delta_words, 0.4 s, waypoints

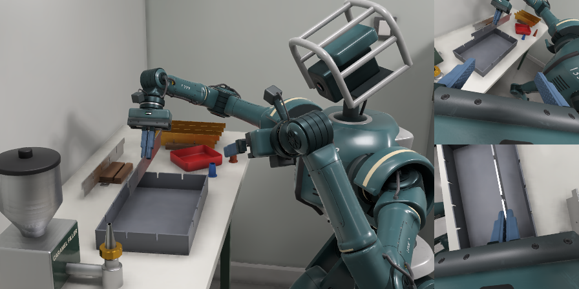R -184 583 1522, -7 84 -54, -99 0 13, 2. L 81 419 1129, -36 45 82, 92 5 38, 110. Base. Camera 713, 0 34 94, 100 -1 0

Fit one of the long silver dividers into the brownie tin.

R right 70 down 16 near 113 ccw 1 close 2 L right 0 B500500500
